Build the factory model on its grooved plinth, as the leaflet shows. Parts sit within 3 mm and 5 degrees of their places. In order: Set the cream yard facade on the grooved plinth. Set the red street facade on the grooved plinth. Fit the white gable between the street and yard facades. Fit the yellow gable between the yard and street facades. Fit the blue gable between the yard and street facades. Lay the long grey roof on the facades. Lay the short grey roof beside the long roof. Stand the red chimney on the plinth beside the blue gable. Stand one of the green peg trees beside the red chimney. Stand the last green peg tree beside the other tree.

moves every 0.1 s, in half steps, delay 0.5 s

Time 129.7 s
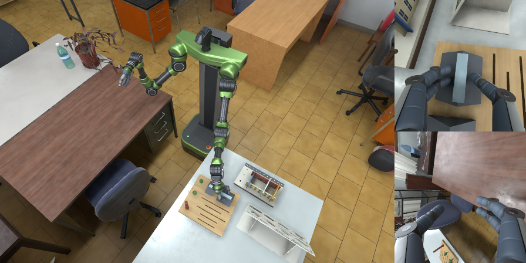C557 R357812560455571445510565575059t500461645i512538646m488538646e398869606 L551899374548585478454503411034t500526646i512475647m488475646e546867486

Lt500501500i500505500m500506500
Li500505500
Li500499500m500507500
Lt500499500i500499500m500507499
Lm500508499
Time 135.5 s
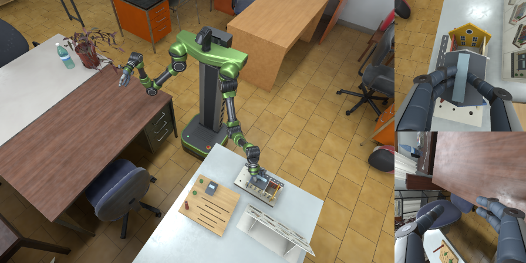C557 R357812560455571445510565576059t500461645i512538646m488538646e398869606 L610875397551584484451514414014t500518644i512487646m488487647e572872492

L500512503
hold
hold
hold
Lt500483493i500517492m500513495
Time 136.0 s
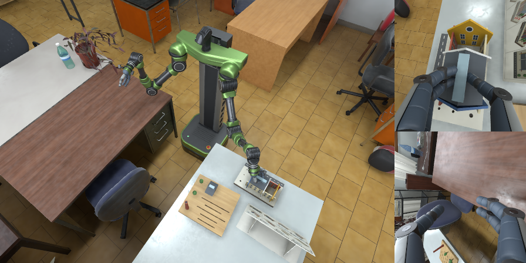C557 R357812560455571445510565576059t500461645i512538646m488538646e398869606 L611878397551584484451514414014t500518644i512487646m488487647e572873493

Lt500497499i500503499m500502499
Lt500501500i500499500m500499500
Lt500502500i500498500m500498500
Lt500503500i500497500m500497500
Lt500506500i500492500m500492500
Lt500509501i500491500m500490500
Lt500505501
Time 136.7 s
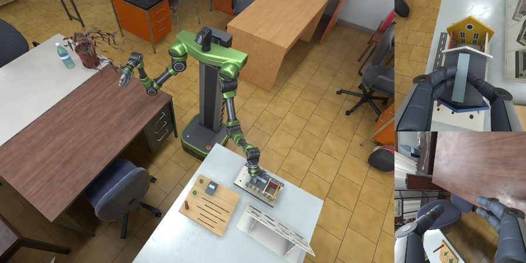C557 R357812560455571445510565575059t500461645i512538646m488538646e398869606 L611880397551584484451514414018t500520644i512485646m488485647e572873494

Lt500501501
Lm500499499
hold
hold
L492478503
L482456505
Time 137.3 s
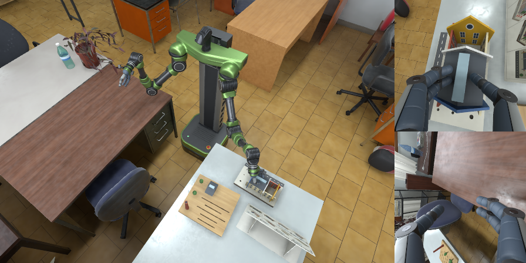C557 R357812560455571445510565576059t500461645i512538646m488538646e398869606 L611880397551584484451514414035t500528645i512476646m488475647e572873494

L468432505
L452424505
L424442500499498501500
L397472497497498503500
L378502493496498502500
L371520492496498502500
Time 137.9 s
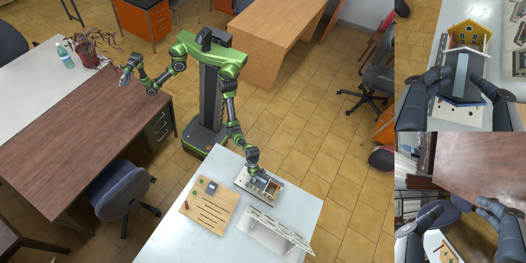C557 R357812560455571445510565576059t500461645i512538646m488538646e398869606 L608874398551584484451514414034t500526646i512475646m488475646e571872492

L368532492496498502500
L368538492
L371540492496498502500
L371542492
L371542492494498503500
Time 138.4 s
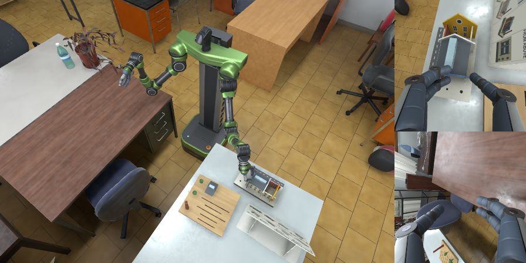C557 R357812560455571446510565576059t500461645i512538646m488538646e398869606 L590868397551584483452512413034t500526646i512475646m488475646e565871489

L371542492
L371542492494500503500
L371542492
L372540493494500503500
L377538492
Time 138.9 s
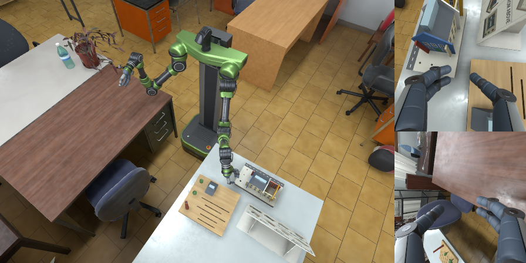C557 R357812560455571445510565576059t500461645i512538646m488538646e398869606 L563876395550584482453509412034t500526646i512475646m488475646e552874492

L395532493496498502500
L419526496
L452516499
L477506501499500501500
hold
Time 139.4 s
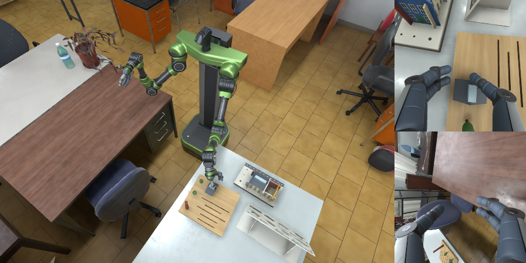C557 R356812560455571445510565576059t500461645i512538646m488538646e398869606 L533886392549585479454505412034t500526646i512475646m488475646e538873494

L500500500
hold
hold
L510510498
L515524495
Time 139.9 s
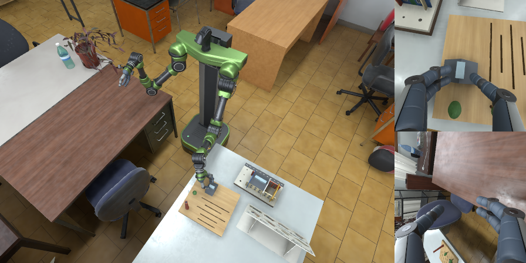C557 R356812560455571445510565575059t500461645i512538646m488538646e398869606 L522890392549584479454504411034t500526646i512475646m488475646e533872494

L522534494499500501500
L522538494
L518538495
L513534498
L508522500
hold
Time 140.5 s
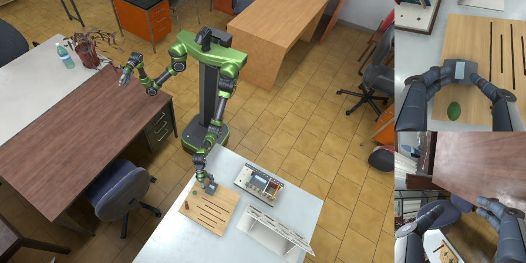C557 R356812560455571445510565575059t500461645i512538646m488538646e398869606 L523892391549585479454504411034t500526646i512475646m488475646e534873495

hold
hold
hold
Lt500495500i500505500m500504500
hold
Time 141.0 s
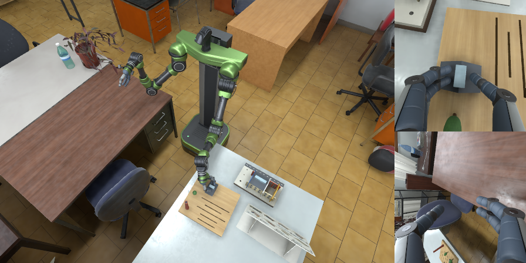C557 R356812560455571445510565575059t500461645i512538646m488538646e398869606 L526899390548585478454503411034t500526646i512475646m488475646e536874496

Lt500495500i500505500m500504500
Lt500495500i500505500m500504500
Lt500495500i500505500m500504500
Lt500495500i500505500m500504500
Lt500499500i500505500m500504500
Li500502500m500505500
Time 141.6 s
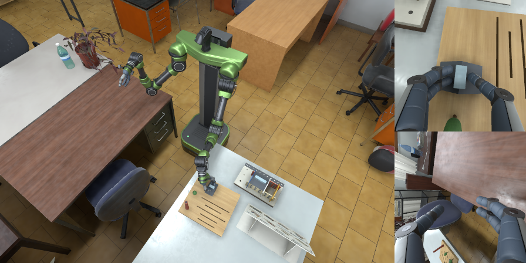C557 R356812560455571445510565575059t500461645i512538646m488538646e398869606 L526899390548585478454503411027t500522646i512479646m488478646e536874496

Li500500499
Lm500506499
Lt500499499i500499500m500507499
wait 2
Lm500507499
Lm500508499
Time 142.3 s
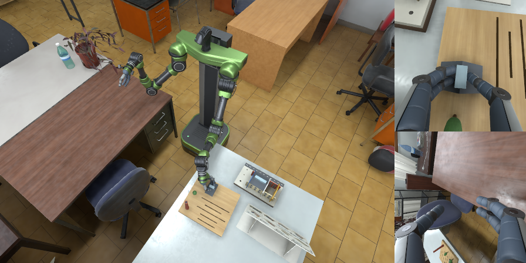C557 R356812560455571445510565575059t500461645i512538646m488538646e398869606 L526899390549585478454504411020t500520646i512484646m488482647e536874496

Lt500499500
Lm500509499
Lt500493498i500505499m500508497
L501494499
L501478499
L507452498i500502499
L516424501500500503500t500494498i500504498
L538410500t500492498i500506498m500507498
L571414497503502503500t500491497i500507498
L603426495503502503500i500507497m500508497
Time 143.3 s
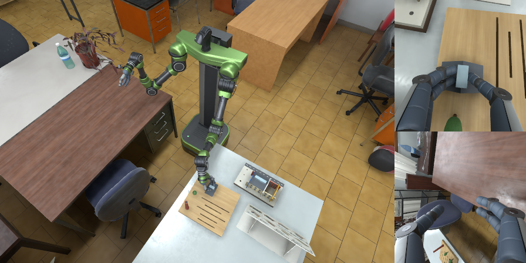C557 R356812560455571445510565575059t500461645i512538646m488538646e398869606 L526899390549585478454504411018t500520646i512486646m488484648e536874496

L621440493503502503500t500490497i500508497m500509497
L631452494504502504500t500489496i500509496m500510496
L634458494
L636462492506500503500t500488495i500510496m500511496
L636464492506502503500
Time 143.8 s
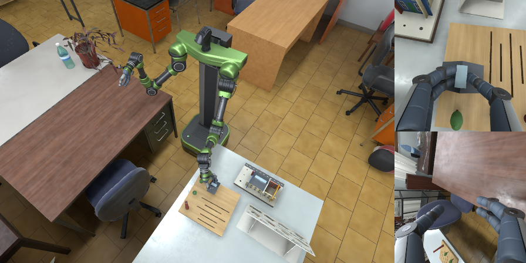C557 R356812560455571445510565575059t500461645i512538646m488538646e398869606 L533884389547586479454504412016t500519645i512485646m488486647e539871491

L636464492t500486495i500511496m500512496
L637464494503502503500
L637464494503502503500t500485494i500513495m500513495
L637464494504502504500
L636466495t500483493i500514494m500514494
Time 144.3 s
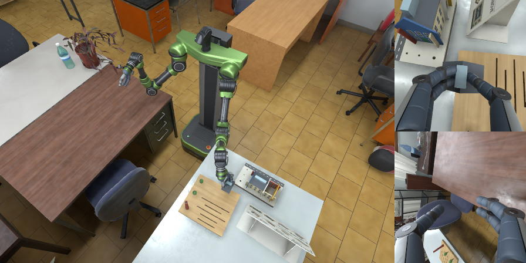C557 R357812560455571445510565575059t500461645i512538646m488538646e398869606 L557875388545587480453505412015t500518645i512486646m488486647e549870488

L636464492504502504500
L634466494t500482492i500515493m500516493
L637470494504502504500
L636478495t500481492i500517493m500517493
L636490495506502503500
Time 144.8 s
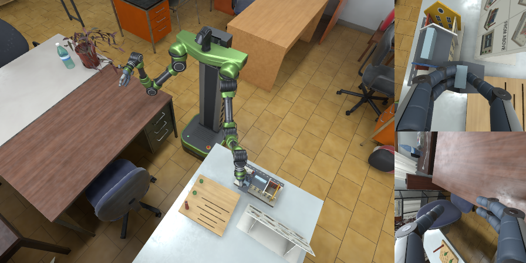C557 R357812560455571445510565575059t500461645i512538646m488538646e398869606 L588867386543589483451507413015t500518645i512486646m488486647e566863482

L616508496t500479491i500518492m500518492
L585528497
L550532500t500478490i500519491m500520491
L523524502t500477489i500520491
Lt500480491i500518492m500518492
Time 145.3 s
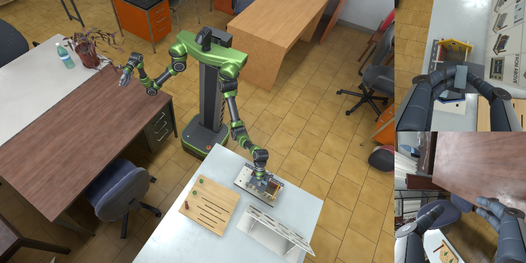C557 R357812560455571445510565575059t500461645i512538646m488538646e398869606 L617862384540590485450508414015t500517645i512486646m488486647e582853478

hold
hold
hold
hold
L499496501
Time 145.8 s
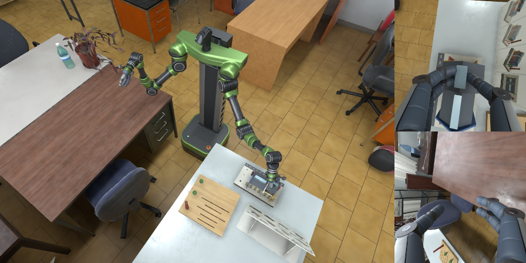C557 R357812560455571445510565576059t500461645i512538646m488538646e398869606 L631866383539591487449510414014t500517645i512486646m488486647e588850478

hold
L497496503
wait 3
L501496501503500503500
L503498500510502510500
L506498500519506518500
L504502501516506515500
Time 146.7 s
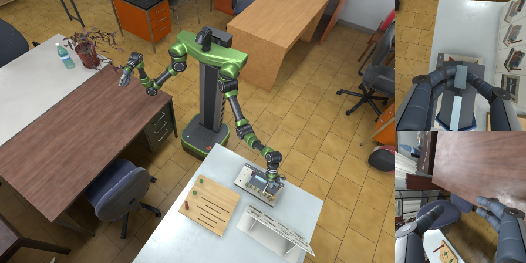C557 R357812560455571445510565576059t500461645i512538646m488538646e398869606 L631867383540591487449509414014t500517645i512486646m488486647e588851478

L503506503510504510500t500479490i500520491m500519491
L500510503t500480491i500519491
L501510501t500480492i500519492m500518492
L503506500
L508504497499500499500
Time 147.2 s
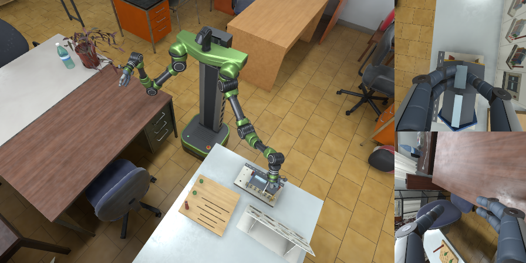C557 R357812560455571445510565576059t500461645i512538646m488538646e398869606 L631867383533594493447513416014t500517645i512486646m488486647e590844475

L510502495t500477489i500521490m500520491
L507502498498500496500t500474487i500523488m500523489
L501504501496500493500t500472485i500525487m500525488
L499508504493500490500
L496512504491500486500
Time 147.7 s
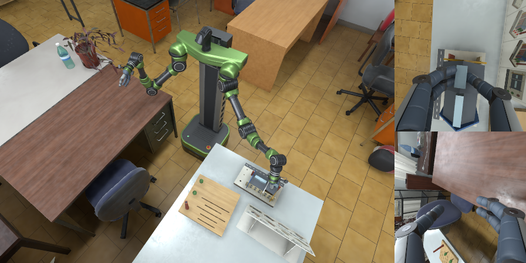C557 R357812560455571445510565576059t500461645i512538646m488538646e398869606 L632869383531595494446513417014t500518645i512486646m488487647e591843475

L495512506490500485500t500473486
L493514507490500485500
L493514507491500486500
L495514506491500486500
L495512506492500488500
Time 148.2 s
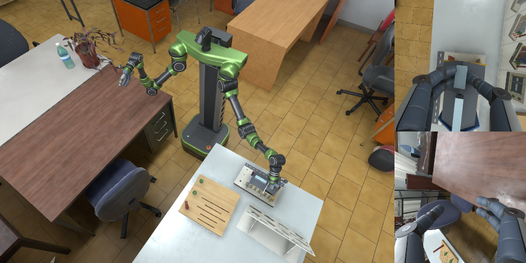C557 R357812560455571445510565575059t500461645i512538646m488538646e398869606 L632870383536593491446513417014t500517644i512486646m488487647e589847476

L495512506493500490500
L495512506494498492500
L496514504
L496512504
L497512503
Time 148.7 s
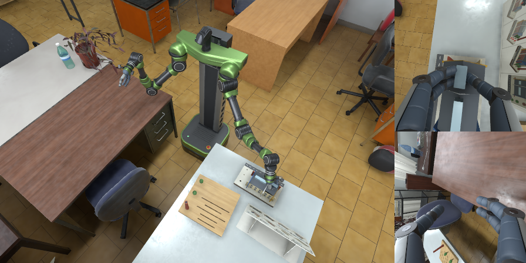C557 R357812560455571445510565576059t500461645i512538646m488538646e398869606 L631873384544589486448513416014t500517644i512486646m488487647e586854480

L499512504
L499512504
L499512504
L499512501
L499508501
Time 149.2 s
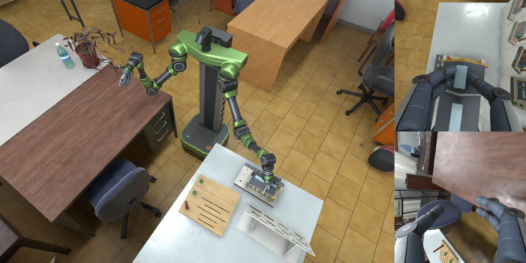C557 R357812560455571445510565576059t500461645i512538646m488538646e398869606 L630876384548586484449513415014t500517644i512486646m488487647e583859483

hold
L500500503
hold
Lt500473487i500526486
hold
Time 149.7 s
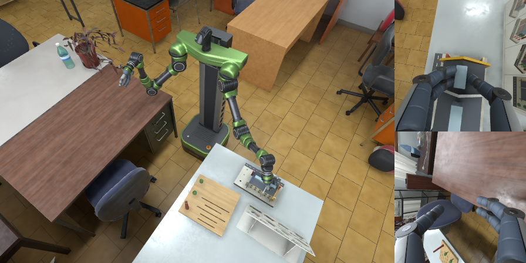C557 R357812560455571445510565576059t500461645i512538646m488538646e398869606 L630879384548586484449513415014t500517644i512486646m488487647e583860483

hold
Lt500476488i500524488m500523489
Lt500489496i500511496m500511496
Lt500501500i500499500m500499500
Lt500501500i500498500m500498500
Lt500502500i500497500m500497500
Lt500503500i500497500m500496500
Lt500508500i500492500m500490499
hold
Lt500503500
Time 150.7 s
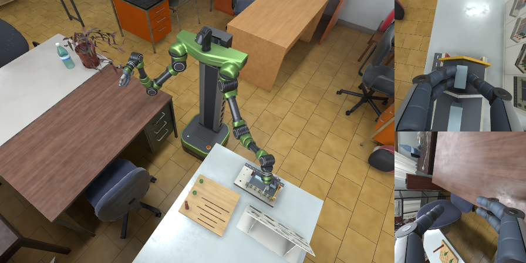C557 R357812560455571445510565576059t500461645i512538646m488538646e398869606 L630879384548586484449513415016t500518645i512486646m488486647e583860484

Lt500500501m500498500
hold
hold
hold
L493478504t500501500i500498500m500499500
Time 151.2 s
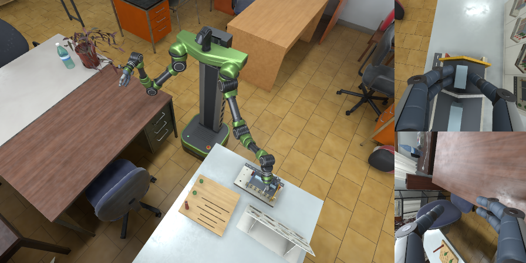C557 R357812560455571445510565576059t500461645i512538646m488538646e398869606 L630880384548586484449513415033t500526645i512477646m488476647e583860484

L483456506500502500500
L469430507497504500500
L455420504497508500500
L426430497493514499500
L399452491489522498500
L376480486487528496500
L368498486486530498500
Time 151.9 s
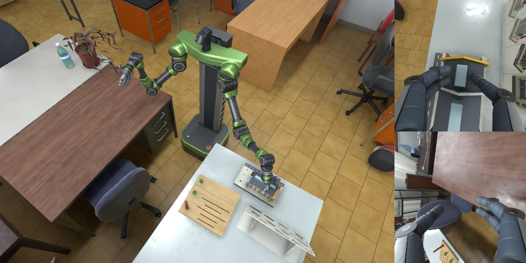C557 R357812560455571445510565576059t500461645i512538646m488538646e398869606 L628876385548586484448513415035t500527646i512474646m488474647e582860483

L366510485486532498500
L366516485486532498500
L366520485484532496500
L368520484483532498500
L368522484484532499500
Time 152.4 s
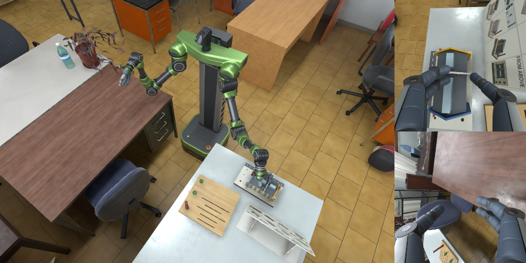C557 R357812560455571446510565576059t500461645i512538646m488538646e398869606 L613865383547584473439509421036t500527646i512474646m488474647e577862483

L368522484486532498500
L368520484484532496500
L368520484484530496500
L368520484483530498500
L368522484484532499500
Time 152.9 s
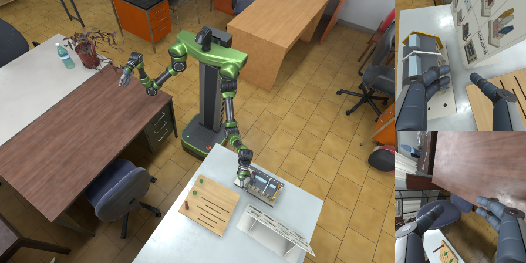C557 R357812560455571445510565576059t500461645i512538646m488538646e398869606 L582869378540579452421502438036t500527646i512474646m488474647e563871489

L369522485484532499500
L369522485486532498500
L369522485484532496500
L369520482484532496500
L369520482483532498500
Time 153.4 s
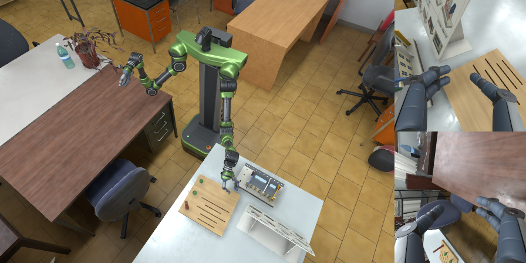C557 R357812560455571445510565576059t500461645i512538646m488538646e398869606 L556873374530572438411499455036t500527646i512474646m488474647e556874493

L369520482484532499500
L369520482484532499500
L369520482486532498500
L371520483486532498500
L376520483486530498500
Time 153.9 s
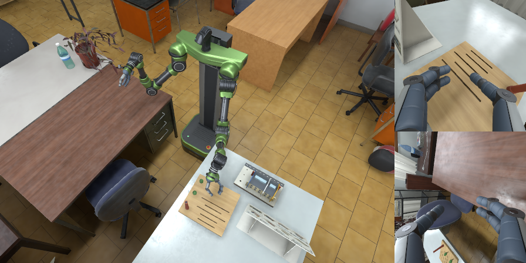C557 R356812560455571445510565576059t500461645i512538646m488538646e398869606 L525878370515563424402498479036t500527646i512474646m488474647e546875495

L395518487487526499500
L419512490490522499500
L452506496493514499500
L477500498
L494500500
